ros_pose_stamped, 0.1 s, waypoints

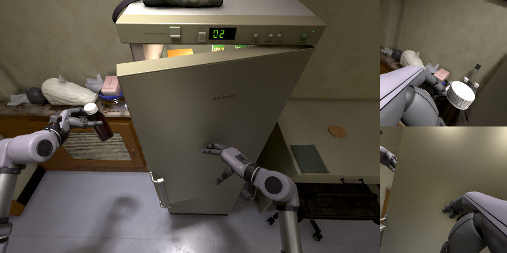R 568 -56 1073, 18 57 -80, 80 39 46, 96, tips 15 -12 123, 26 106 124, 5 106 125, -16 105 122, -40 102 103. L 687 376 1172, 62 -59 -52, -69 -73 0, 49, tips 15 -9 125, 23 -72 126, 5 -73 125, -13 -73 122, -32 -67 109. Base. Head 3 49. Camera 238 4 1657, 66 3 -75, 5 -100 0
right_pose: {position: {x: 0.5682, y: -0.0562, z: 1.0732}, orientation: {x: -0.456, y: -0.831, z: -0.312, w: 0.062}}
right_gripper: {position: 0.0960}
right_thumb: {thumb_x: 0.0151, thumb_y: -0.0121, thumb_z: 0.1230}
right_index: {index_x: 0.0260, index_y: 0.1058, index_z: 0.1243}
right_middle: {middle_x: 0.0050, middle_y: 0.1062, middle_z: 0.1255}
right_ring: {ring_x: -0.0160, ring_y: 0.1048, ring_z: 0.1221}
right_little: {little_x: -0.0397, little_y: 0.1021, little_z: 0.1032}
left_pose: {position: {x: 0.6870, y: 0.3756, z: 1.1722}, orientation: {x: 0.809, y: -0.321, z: 0.457, w: 0.182}}
left_gripper: {position: 0.0488}
left_thumb: {thumb_x: 0.0150, thumb_y: -0.0089, thumb_z: 0.1246}
left_index: {index_x: 0.0228, index_y: -0.0724, index_z: 0.1257}
left_middle: {middle_x: 0.0050, middle_y: -0.0730, middle_z: 0.1254}
left_ring: {ring_x: -0.0131, ring_y: -0.0728, ring_z: 0.1217}
left_little: {little_x: -0.0322, little_y: -0.0667, little_z: 0.1095}
base: {forward: 0.0000, left: 0.0000, turn_left: 0.000}
head: {pan: 0.051, tilt: 0.851}

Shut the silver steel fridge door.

right_pose: {position: {x: 0.6114, y: -0.0333, z: 1.0715}, orientation: {x: -0.521, y: -0.789, z: -0.324, w: 0.019}}
right_thumb: {thumb_x: 0.0150, thumb_y: -0.0120, thumb_z: 0.1231}
right_index: {index_x: 0.0257, index_y: 0.1064, index_z: 0.1243}
right_middle: {middle_x: 0.0050, middle_y: 0.1063, middle_z: 0.1253}
right_ring: {ring_x: -0.0159, ring_y: 0.1073, ring_z: 0.1212}
right_little: {little_x: -0.0397, little_y: 0.1020, little_z: 0.1032}
left_pose: {position: {x: 0.6839, y: 0.3741, z: 1.1731}, orientation: {x: 0.809, y: -0.323, z: 0.456, w: 0.179}}
left_gripper: {position: 0.0351}
left_thumb: {thumb_x: 0.0185, thumb_y: -0.0449, thumb_z: 0.1177}
left_index: {index_x: 0.0208, index_y: -0.0541, index_z: 0.1204}
left_middle: {middle_x: 0.0050, middle_y: -0.0617, middle_z: 0.1222}
left_ring: {ring_x: -0.0131, ring_y: -0.0687, ring_z: 0.1209}
left_little: {little_x: -0.0318, little_y: -0.0666, little_z: 0.1094}
base: {forward: -0.0003, left: -0.0001, turn_left: 0.000}
head: {pan: 0.061, tilt: 0.857}
